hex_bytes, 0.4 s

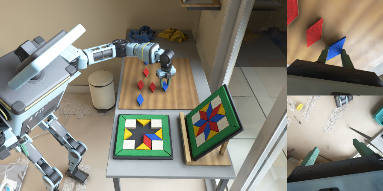R -477 737 461, 0 100 0, 67 0 75, 110. L 138 945 1162, 0 100 0, 93 0 37, 39. Base. Camera 988, 0 67 74, 100 0 0

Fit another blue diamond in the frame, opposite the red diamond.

80080080080080080000064868473C7FB7FE8C3B37800800800
